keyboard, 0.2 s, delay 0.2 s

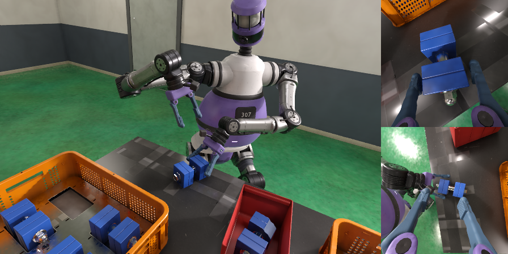R 19 364 732, 39 91 -14, -79 26 -56, 62. L 68 577 733, -57 70 -44, -61 0 79, 100. Camera 622, 3 48 88, 100 -6 0

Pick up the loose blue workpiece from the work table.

L> a1
